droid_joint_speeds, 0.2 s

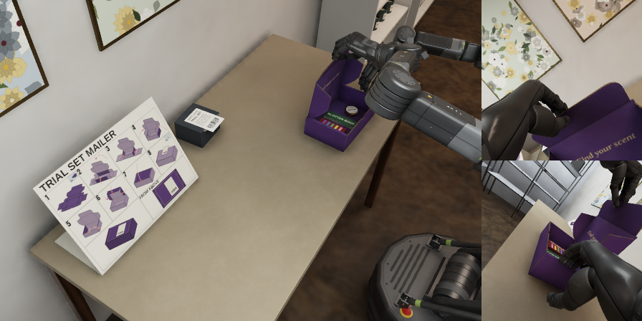R joints 54 45 -47 75 120 -69 -75, 525 -185 71, 6 44 -90, 10 89 44, 59, tips 15 9 124, 21 84 125, 3 83 125, -13 84 122, -27 87 110. L joints 114 15 -109 102 25 -79 104, 605 -15 281, 66 0 -75, -75 1 -66, 0, tips 15 -39 124, 23 -51 126, 5 -53 124, -14 -52 123, -28 -51 110. Torso joints 243. Base. Camera 124 1159 1089, 41 -55 -73, -80 -60 0

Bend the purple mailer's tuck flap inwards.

[-0.01, -0.01, 0.00, -0.02, 0.00, 0.00, -0.02, 0.41, 0.000, 0.000, 0.000, 0.000, 0.000, 0.000, 0.001, 0.005, 0.000, 0.000, 0.000, 0.000, 0.000, 0.000, 0.000, -0.26, -0.12, -0.41, 0.29, -1.01, -0.59, 0.59, 1.00, 0.000, 0.000, 0.000, 0.000, 0.000, 0.000, 0.000, 0.000, 0.000, -0.001, -0.006, -0.001, 0.000, 0.000, 0.000, 0.008, 0.000, 0.000, 0.00]
